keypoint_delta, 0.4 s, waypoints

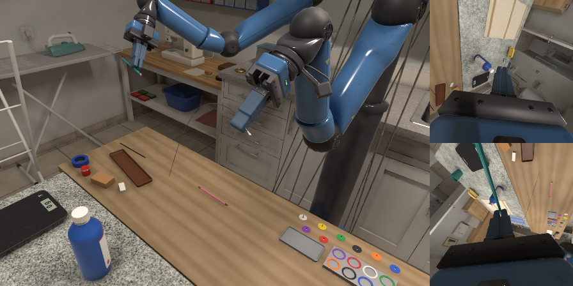R -230 279 870, -10 71 -69, 74 52 43, 4. L 55 249 459, -58 65 -49, -35 -74 -57, 0. Camera 1517, 2 54 84, 100 -4 0

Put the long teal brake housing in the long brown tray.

R482544483511498497502495494 L489559644523502478523508486
